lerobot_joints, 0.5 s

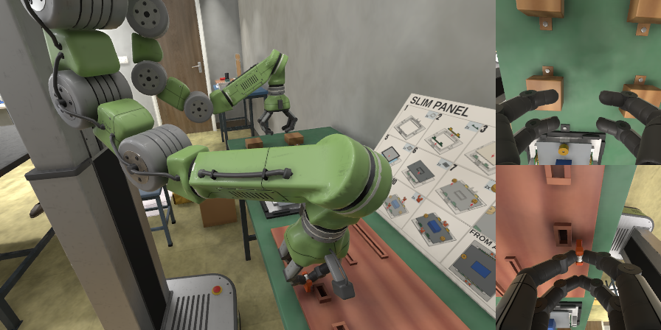R joints 34 -15 57 59 132 154 -104, 400 -336 39, -6 36 -93, -99 -16 0, 2, tips 19 -7 146, 18 11 146, -18 4 145, -18 -4 145. L joints 10 -12 50 80 106 164 -77, 461 266 99, 0 0 -100, 99 13 0, 45, tips 19 30 130, 18 -30 130, -18 -30 130, -18 30 130. Torso joints 737. Base. Camera 303 -667 411, 3 91 -42, 99 -7 -8
{"right_j1.pos": 34.5, "right_j2.pos": -14.7, "right_j3.pos": 57.2, "right_j4.pos": 58.6, "right_j5.pos": 131.9, "right_j6.pos": 153.9, "right_j7.pos": -103.5, "right_grip.pos": 2, "right_thumb_x.pos": 18.9, "right_thumb_y.pos": -7.3, "right_thumb_z.pos": 145.5, "right_index_x.pos": 18.4, "right_index_y.pos": 11.0, "right_index_z.pos": 145.9, "right_middle_x.pos": -18.4, "right_middle_y.pos": 4.5, "right_middle_z.pos": 145.3, "right_ring_x.pos": -18.4, "right_ring_y.pos": -4.5, "right_ring_z.pos": 144.7, "left_j1.pos": 10.3, "left_j2.pos": -11.6, "left_j3.pos": 50.0, "left_j4.pos": 79.7, "left_j5.pos": 105.9, "left_j6.pos": 163.9, "left_j7.pos": -76.8, "left_grip.pos": 35, "left_thumb_x.pos": 18.6, "left_thumb_y.pos": 30.4, "left_thumb_z.pos": 130.2, "left_index_x.pos": 18.4, "left_index_y.pos": -30.3, "left_index_z.pos": 130.5, "left_middle_x.pos": -18.4, "left_middle_y.pos": -30.0, "left_middle_z.pos": 130.4, "left_ring_x.pos": -18.4, "left_ring_y.pos": 30.2, "left_ring_z.pos": 130.4, "t1.pos": 737.3, "forward.pos": 0.0, "left.pos": 0.0, "turn_left.pos": 0.0}

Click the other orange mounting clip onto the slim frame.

{"right_j1.pos": 26.6, "right_j2.pos": -23.1, "right_j3.pos": 68.1, "right_j4.pos": 61.9, "right_j5.pos": 126.1, "right_j6.pos": 163.4, "right_j7.pos": -101.2, "right_grip.pos": 0, "right_thumb_x.pos": 17.9, "right_thumb_y.pos": 22.6, "right_thumb_z.pos": 125.6, "right_index_x.pos": 18.4, "right_index_y.pos": -33.0, "right_index_z.pos": 113.2, "right_middle_x.pos": -18.4, "right_middle_y.pos": -35.8, "right_middle_z.pos": 112.1, "right_ring_x.pos": -18.4, "right_ring_y.pos": 35.4, "right_ring_z.pos": 112.9, "left_j1.pos": 10.3, "left_j2.pos": -11.6, "left_j3.pos": 50.0, "left_j4.pos": 79.6, "left_j5.pos": 105.9, "left_j6.pos": 163.9, "left_j7.pos": -76.8, "left_grip.pos": 35, "left_thumb_x.pos": 18.6, "left_thumb_y.pos": 31.1, "left_thumb_z.pos": 130.2, "left_index_x.pos": 18.4, "left_index_y.pos": -29.6, "left_index_z.pos": 130.3, "left_middle_x.pos": -18.4, "left_middle_y.pos": -30.1, "left_middle_z.pos": 130.3, "left_ring_x.pos": -18.4, "left_ring_y.pos": 29.8, "left_ring_z.pos": 130.3, "t1.pos": 737.2, "forward.pos": -0.1, "left.pos": -0.1, "turn_left.pos": 0.0}
